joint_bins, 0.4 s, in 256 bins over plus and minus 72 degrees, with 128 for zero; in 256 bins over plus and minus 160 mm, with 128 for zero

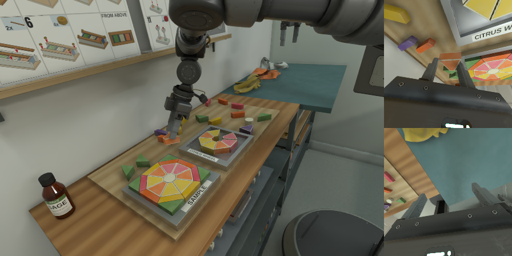R joints 127 27 -121 96 -75 31 154, 546 -252 274, 0 0 -100, 0 -100 0, 110. L joints 112 53 -133 101 -72 -15 -157, 516 530 92, 16 38 -91, -92 39 -1, 46. Torso joints 731. Base. Camera -9 827 420, 71 -52 -47, -63 -77 -10

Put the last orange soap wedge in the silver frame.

128 128 128 128 128 128 128 255 127 112 130 150 119 133 175 100 128 128 128 128
